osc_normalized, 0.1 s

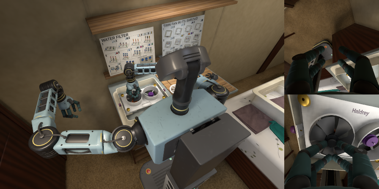R 476 43 116, -11 -2 -99, 10 -100 1, 18, tips 19 -17 131, 19 18 131, -19 8 127, -19 -6 127. L 456 447 179, -8 -15 -99, 86 -50 0, 32, tips 19 24 131, 19 -24 131, -19 -24 131, -19 24 131. Base. Camera -185 251 828, 65 -26 -72, -43 -90 -6

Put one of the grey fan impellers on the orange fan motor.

[0.000, 0.000, 0.000, 0.000, 0.000, 0.000, 0.94, 0.000, 0.000, 0.000, 0.000, 0.000, 0.000, 0.000, 0.000, 0.000, 0.000, 0.000, 0.000, 0.000, 0.000, 0.000, 0.000, 0.000, 0.000, 0.42, 0.000, 0.000, 0.000, 0.000, 0.000, 0.000, 0.000, 0.000, 0.000, 0.000, 0.000, 0.000, 0.000, 0.000, 0.000]
